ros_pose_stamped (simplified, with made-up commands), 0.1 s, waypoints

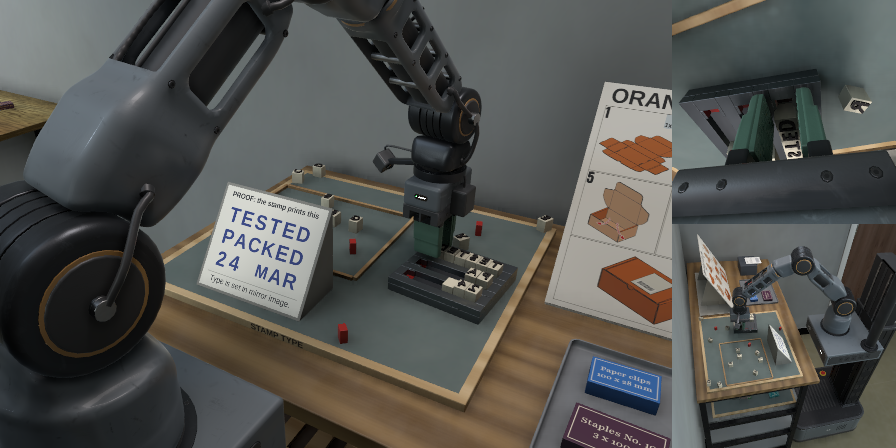R 551 -97 51, -1 -1 -100, 100 -9 -1, 24. Base. Camera -141 -353 469, 75 45 -47, 52 -86 0
pose: {position: {x: 0.5515, y: -0.0968, z: 0.0508}, orientation: {x: 0.738, y: 0.674, z: -0.004, w: 0.000}}
gripper: {position: 0.0241}
base: {forward: 0.0000, left: 0.0000, turn_left: 0.000}

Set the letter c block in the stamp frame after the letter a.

pose: {position: {x: 0.5613, y: -0.0733, z: 0.0751}, orientation: {x: 0.687, y: 0.726, z: 0.014, w: 0.012}}
base: {forward: 0.0000, left: 0.0000, turn_left: 0.001}
